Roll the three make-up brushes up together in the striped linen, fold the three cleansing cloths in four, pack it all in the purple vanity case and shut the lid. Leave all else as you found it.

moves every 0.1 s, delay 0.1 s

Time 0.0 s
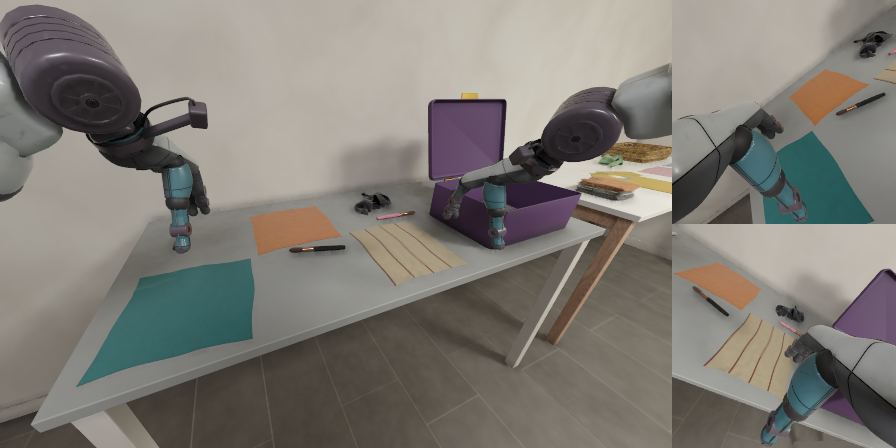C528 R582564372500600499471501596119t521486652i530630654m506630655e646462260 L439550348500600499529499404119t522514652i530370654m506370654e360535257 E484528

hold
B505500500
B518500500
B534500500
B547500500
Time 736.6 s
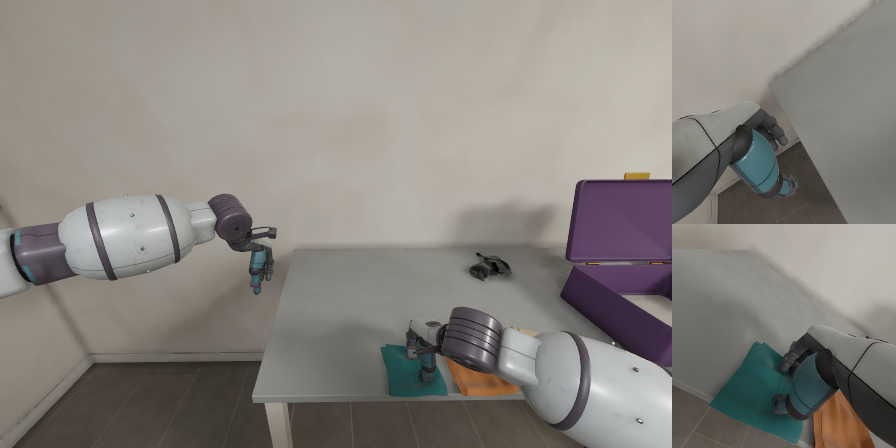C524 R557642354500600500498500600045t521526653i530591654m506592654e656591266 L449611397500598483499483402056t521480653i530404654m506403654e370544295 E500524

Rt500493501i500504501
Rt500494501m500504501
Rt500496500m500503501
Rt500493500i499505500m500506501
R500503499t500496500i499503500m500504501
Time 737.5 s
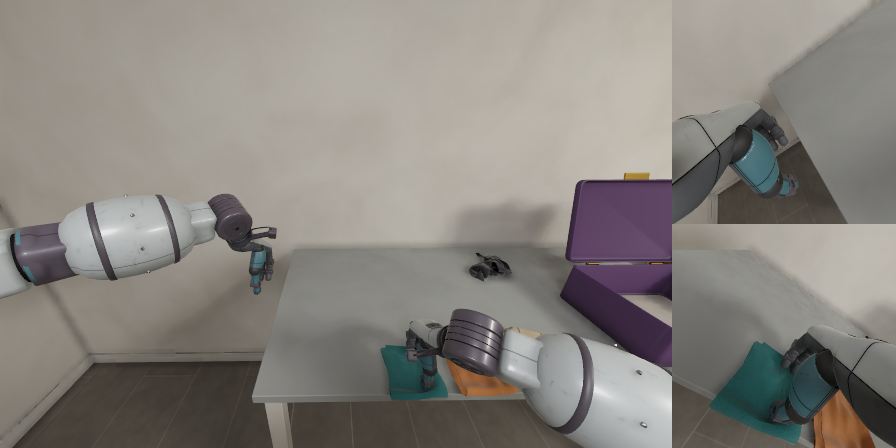C524 R557642353500600500498500600062t521517653i530600654m506598654e656591265 L449611397500598483499483402056t521480653i530404654m506403654e370544295 E500524

R500503496t501494500i500501500m500507501
R500503496i500498500m500506501
R500503496t501500500i500499500m500502500
R500503496t500508500i500497500m500497500
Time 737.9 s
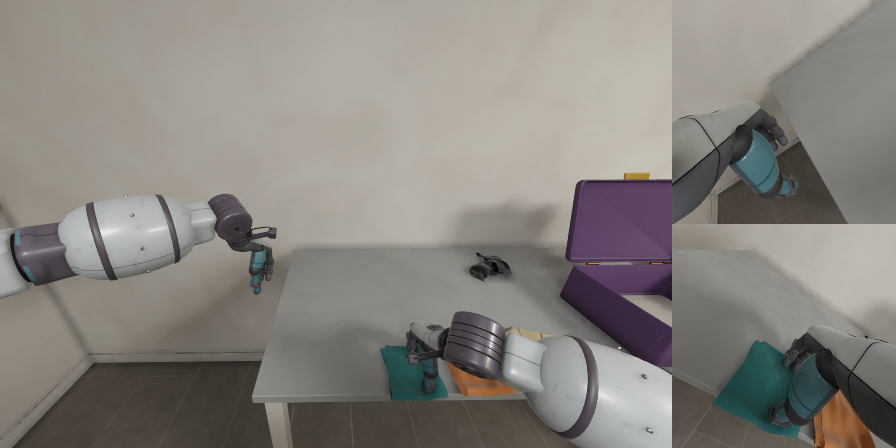C524 R557641352500600500498500600069t522513653i530602654m506603654e656591264 L449611397500598483499483402056t521480653i530404654m506403654e370544295 E500524

R500503496t500514500i500494500m500494500
R500503496t501518498i500490499m500492499
R501503497m500493499
R501503498t500507499m500494500
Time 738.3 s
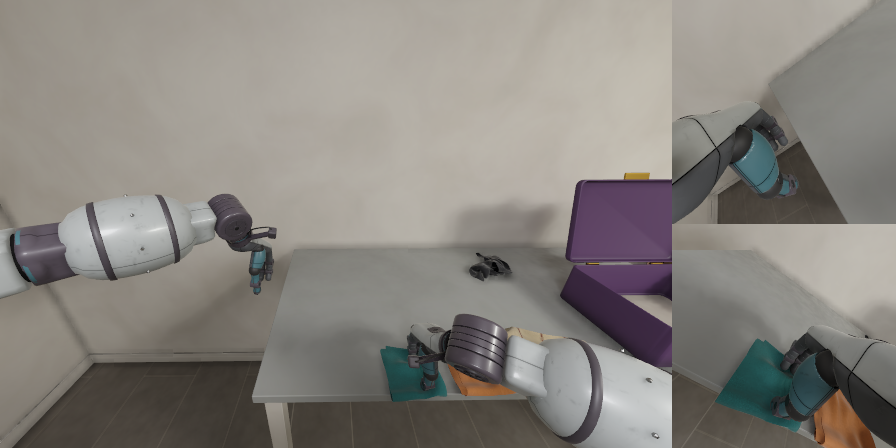C524 R557642350500600500498500600048t522527652i529594654m506598654e657591264 L449611397500598483499483402056t521480653i530404654m506403654e370544295 E500524

Rt500500501i500499500m500495500
R500503499t499498501m500496501
Rt499497501i500500501
hold
Rm500498500
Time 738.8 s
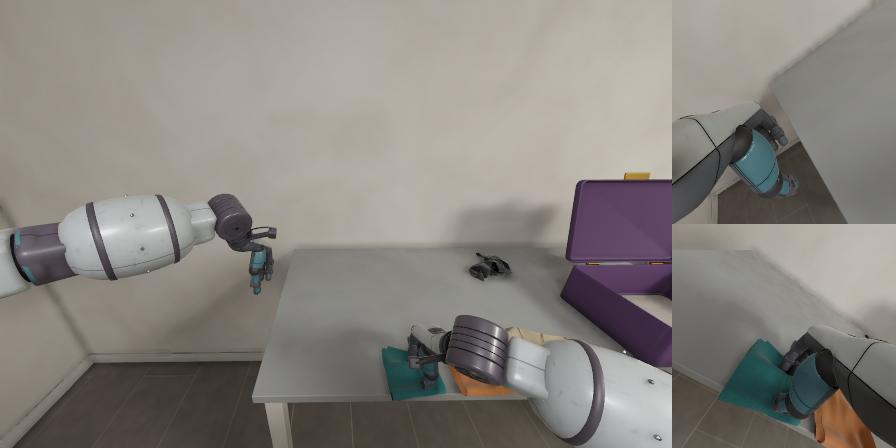C524 R557642350500600500498500600042t522530652i529592654m506593654e657591263 L449611397500598483499483402056t521480653i530404654m506403654e370544295 E500524

hold
R500500500500500500500
R500495500t500497500
R500486499t500494500i500502500m500502500
R505474503500501500500t500493500i500504500m500505500
R512463509500502500500t500493500
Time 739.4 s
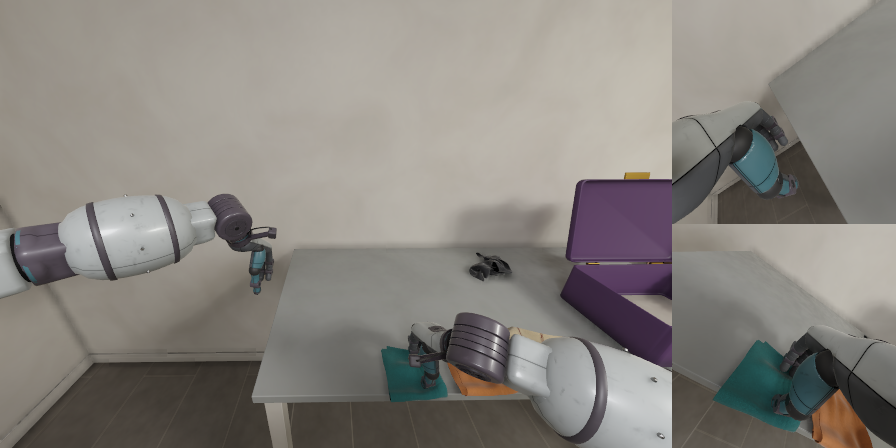C524 R557639350500600500498500600045t521526653i529592655m506591654e657590263 L449612397500598483499483402056t521480653i530404654m506403654e369544295 E500524

R520463516500503501500i500503500
R526471521500503501500
R529481524500503500500e507483499
R530488525500503499500
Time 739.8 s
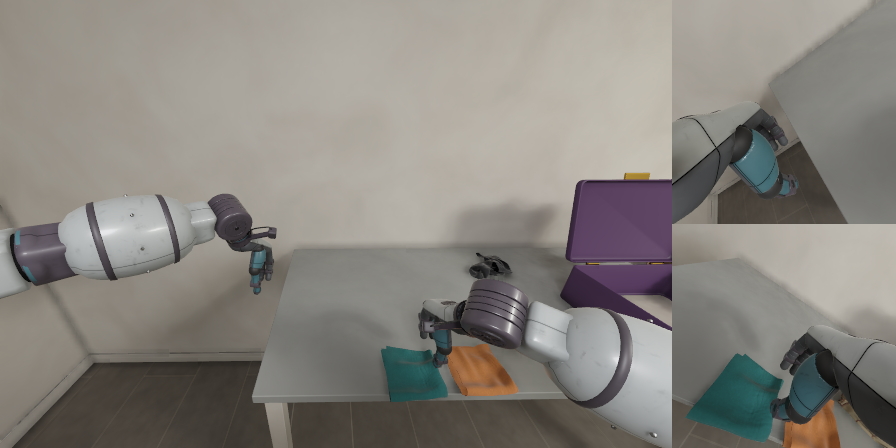C524 R564625356499600500502500600056t521520653i529596655m506596654e660584264 L449611397500598483499483402056t521480653i530404654m506403654e370544295 E500524

R531492526501503500500
R532493528501503500500
R534494530501503500500
R535495531502502500500
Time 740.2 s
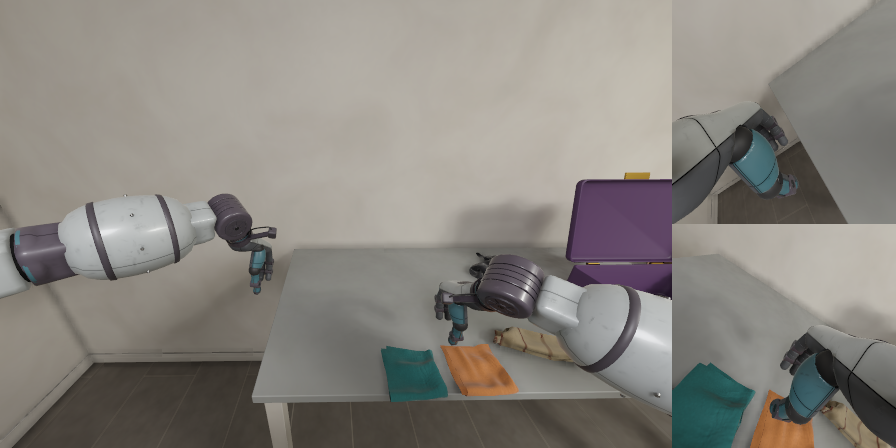C524 R577621367500600500506500600056t521520653i529596655m506596654e662579263 L449611397500598483499483402056t521480653i530404654m506403654e370544295 E500524

R536495532502502500500
R537496533502503499500e500494504
R537497534501503499500
R537498534501503500500
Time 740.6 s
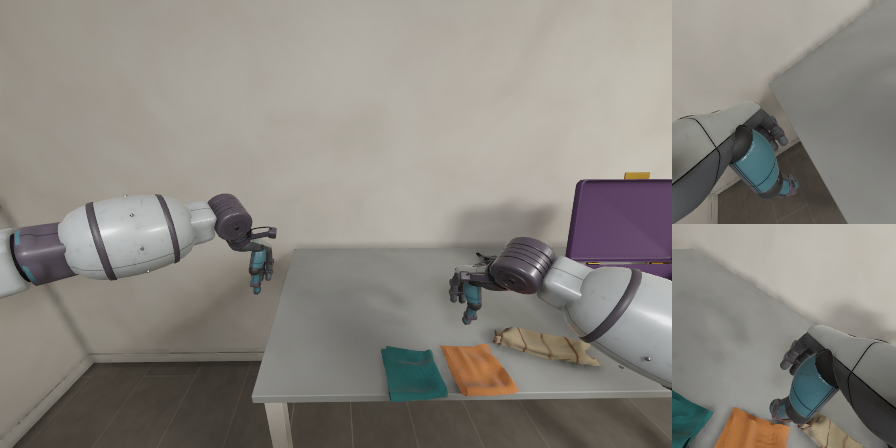C524 R592619381500600502510498599056t521520653i529596655m506596654e662577264 L449611397500598483499483402056t521480653i530404654m506403654e369544295 E500524

R537498534502503500500
R537499533502503499500
R537499532502503499500
R537499532
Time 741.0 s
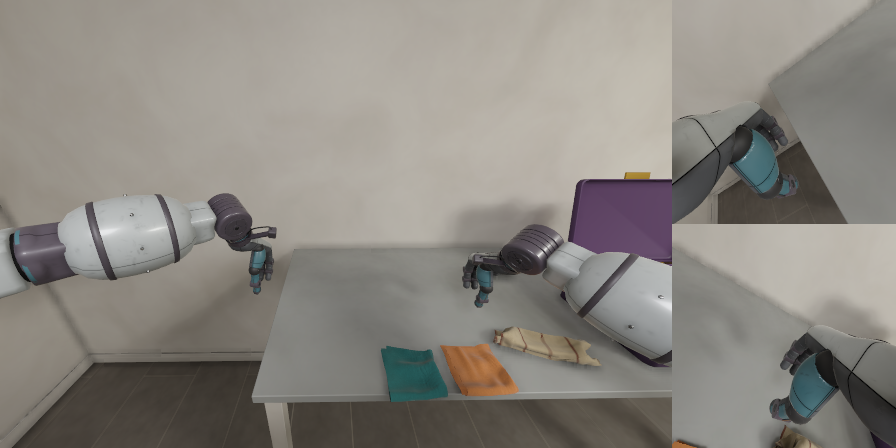C524 R608618396500600503514497599056t521520653i529596655m506596654e660577267 L449611397500598483499483402056t521480653i530404654m506403654e369544295 E500524

R536500531502503499500e493498512
R536502531502504499500e492499513
R535504530502504499500e491500514
R535507530502503499500
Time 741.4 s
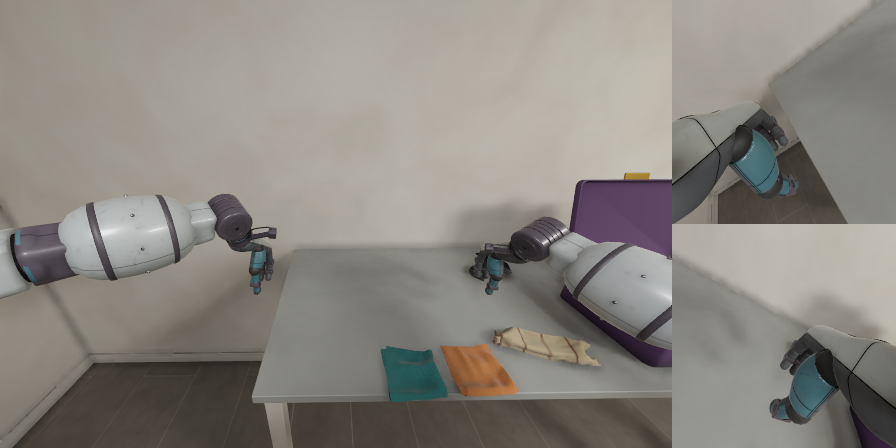C524 R623618410500600505518495598056t521520653i529596655m506596654e657577273 L449611397500599483499483401056t521480653i530404654m506403654e370544295 E500524

R535506530502503499500
R535508530502504499500
R533509528502504499500
R530509524502503499500
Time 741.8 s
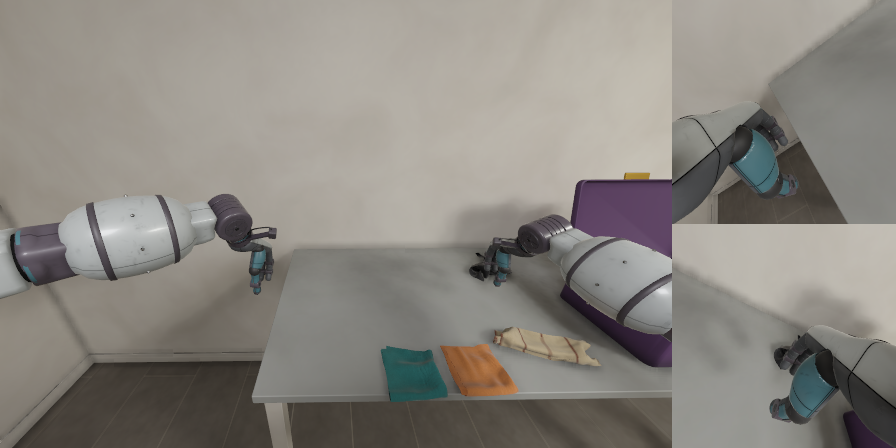C524 R638621422501600506523494597056t521520653i529596655m506596654e651578281 L449612397500598483499483402056t521480653i530404654m506403654e369544295 E500524

R524508520502502499500
R518506515502502499500
R511503509
hold
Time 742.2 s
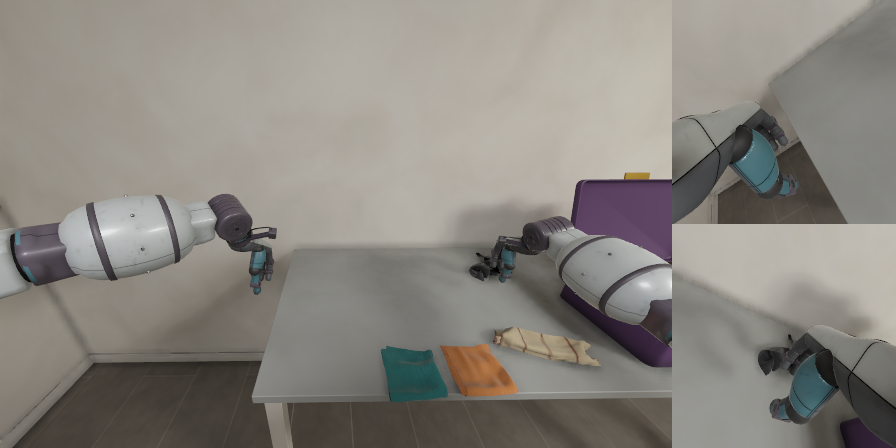C524 R649624431501600508526492596056t521520653i529596655m506596654e646578287 L449612397500598483499483402056t521480653i530404654m506403654e369544295 E500524

R500500501
hold
Rt500501500
R500501500502501499500t500504500i500496500m500497500
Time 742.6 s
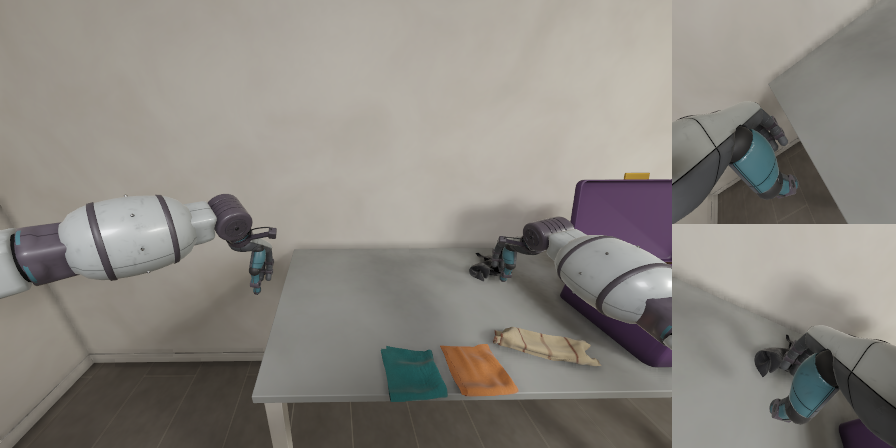C524 R650624432502600508526491596056t521520653i529596655m506596654e645578288 L449612397500598483499483402056t521480653i530404654m506403654e370544295 E500524

R499502500505501498500t500505500i500495500m500496500
R498504501509501497500i500495500
R497505503512501496500t500504501i500495500m500496501e510508485
R497506505514501495500m500496500
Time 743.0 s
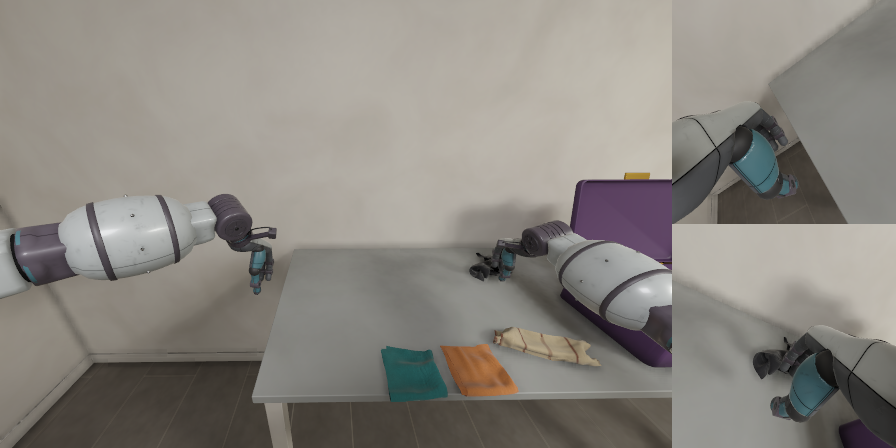C524 R650625433505599515527484595048t521524653i529592655m506592654e647580285 L449612397500598483499483402056t521480653i530404654m506403654e370544295 E500524

R497506507515502495500t500499500i501500500m500501500
R495507510515502496500t500506499i500495499m500498499
R495508511515501496500t500502500i500499500m500499500
R495509512515501495500t500506499i500497500
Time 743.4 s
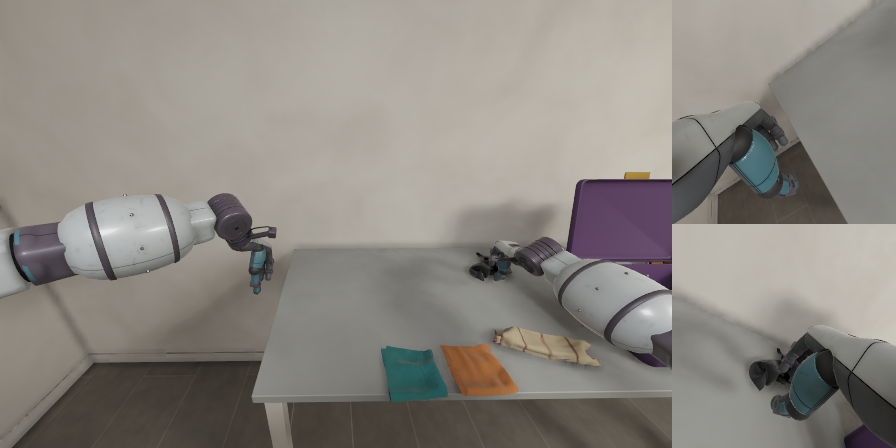C524 R648627437512593535528463589043t522526653i530588654m506591654e649585280 L449611397500598483499483402056t521480653i530404654m506403654e369544295 E500524

R495509512515502495500t501511498i500494499m500496500
R495509514515502495500t500499500i500501500m500499500
R495509518515502494500
R495510519514502494500i500505501
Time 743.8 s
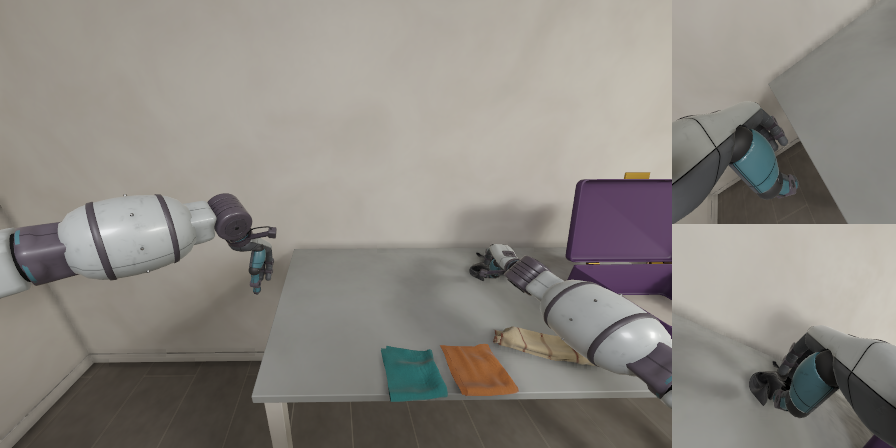C524 R646629443518583554526444578030t522535652i530583654m506587654e644596279 L449611397500598483499483402056t521480653i530404654m506403654e369544295 E500524

R495510519512502495500e467530511
R497508517510502496500e468525511
R497507513508502497500t500499500e471521510
R498506507505501498500e480515506
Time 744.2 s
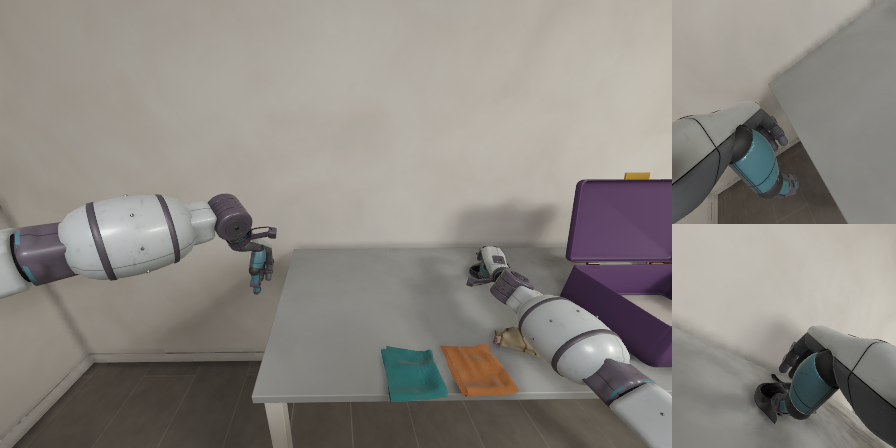C524 R645632451524571567524429567039t522528653i530588655m506588654e632608283 L449611397500598483499483402056t521480653i530404654m506403654e370544295 E500524

R499502503503501499500e490507503
R500501501e496503501
hold
hold
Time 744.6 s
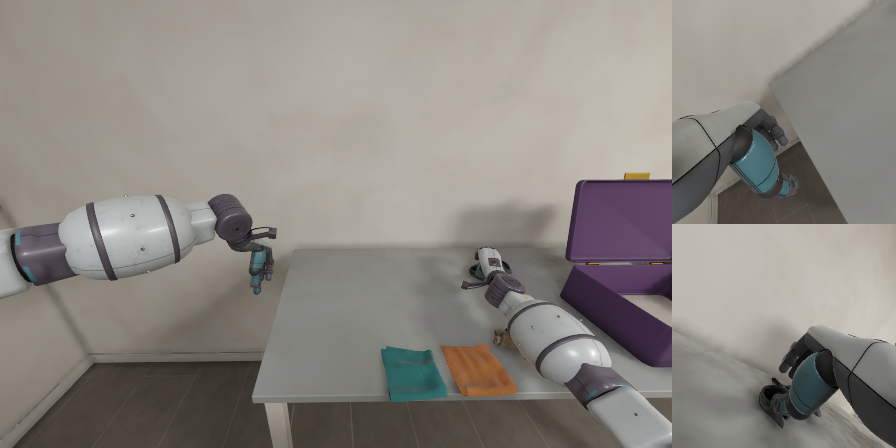C524 R644633453526567570523426563040t521528653i530588655m506588654e627612284 L449612397500598483499483402056t521480653i530404654m506403654e370544295 E500524

hold
R501500503
R503500506
R504500510
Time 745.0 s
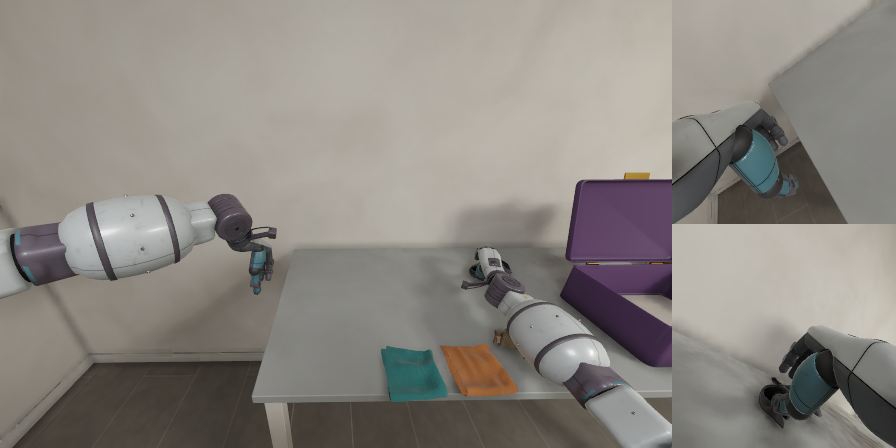C524 R644634454526567570523426563040t521528653i530588655m506588654e626612285 L449612397500598483499483402056t521480653i530404654m506403654e369544295 E500524

R505500513
R504499515
R505500514
R504500512
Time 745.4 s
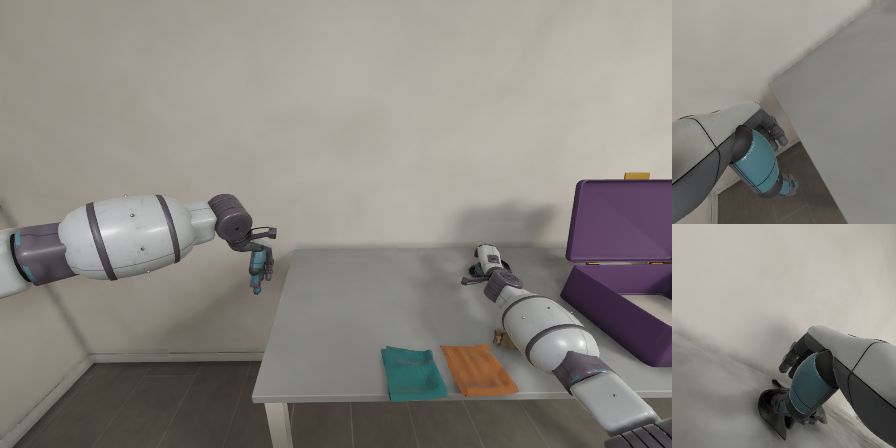C524 R646633460526567570523426563040t521528653i530588655m506588654e622609290 L449612397500598483499483402056t521480653i530404654m506403654e370544295 E500524

R504500509
R503499507
R501501504
R500500502
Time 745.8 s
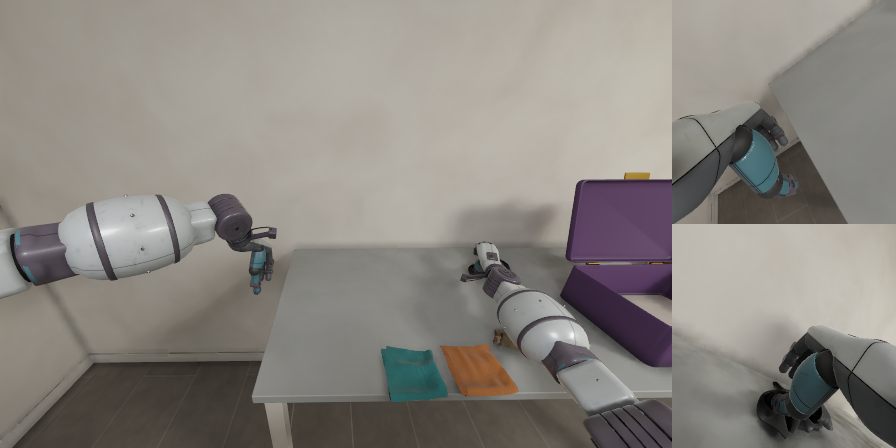C524 R648634464526567570523426563040t521528653i530588655m506588654e617607295 L449612397500598483499483402056t521480653i530404654m506403654e370544295 E500524

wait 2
Rt500501500i500498500m500499500
Rt500500501i500499500m500500501
Rt500506499i500496499m500499500
Rt500501500i500498500
Rt500501500i500499500
Rt501508498i500495499m500497499
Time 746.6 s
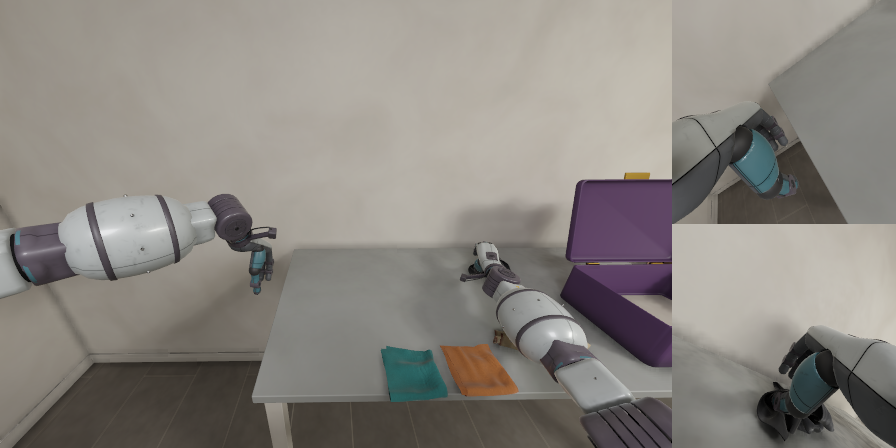C524 R648633464526567570523426563035t522531653i530585654m506587654e617607296 L449612397500598483499483402056t521480653i530404654m506403654e370544295 E500524

Rt500500501i500499500m500499500
Rt500501500i500499500
Rt500506499i500496499m500498500
Rt500502500i500499500m500498500
R500501499t500502501i500498501m500496501
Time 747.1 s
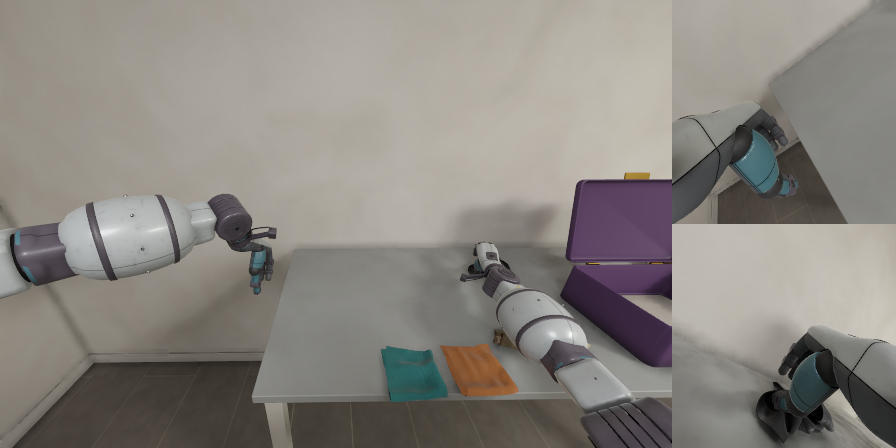C524 R648633464526567570523426563029t522534653i530582654m506585654e617607296 L449612397500598483499483402056t521480653i530404654m506403654e370544295 E500524

Rt499499501m500496501
Rt500507498i500496499m500498499
Rt499500500i500499500m500498500
Rt500501500i500498500m500498500
